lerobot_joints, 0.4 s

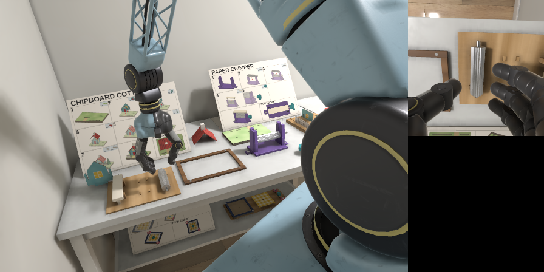R joints 14 38 10 111 -11 32 -61, 670 -66 93, -1 0 -100, 43 90 0, 42, tips 0 -33 176, 30 32 178, 0 32 178, -30 31 178. Torso joints 534. Camera 26 262 513, 70 -56 -44, -66 -74 -10
{"j1.pos": 14.2, "j2.pos": 38.2, "j3.pos": 10.0, "j4.pos": 111.1, "j5.pos": -11.3, "j6.pos": 31.9, "j7.pos": -61.3, "grip.pos": 27, "thumb_x.pos": 0.0, "thumb_y.pos": -33.4, "thumb_z.pos": 176.0, "index_x.pos": 30.3, "index_y.pos": 31.6, "index_z.pos": 178.1, "middle_x.pos": 0.0, "middle_y.pos": 31.6, "middle_z.pos": 178.2, "ring_x.pos": -30.3, "ring_y.pos": 31.5, "ring_z.pos": 178.2, "t1.pos": 534.4}

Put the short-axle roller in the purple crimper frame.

{"j1.pos": 13.0, "j2.pos": 40.2, "j3.pos": 8.9, "j4.pos": 111.0, "j5.pos": -11.2, "j6.pos": 29.9, "j7.pos": -62.0, "grip.pos": 28, "thumb_x.pos": 0.0, "thumb_y.pos": -33.7, "thumb_z.pos": 176.1, "index_x.pos": 30.3, "index_y.pos": 31.7, "index_z.pos": 178.1, "middle_x.pos": 0.0, "middle_y.pos": 31.6, "middle_z.pos": 178.1, "ring_x.pos": -30.3, "ring_y.pos": 31.5, "ring_z.pos": 178.1, "t1.pos": 534.4}
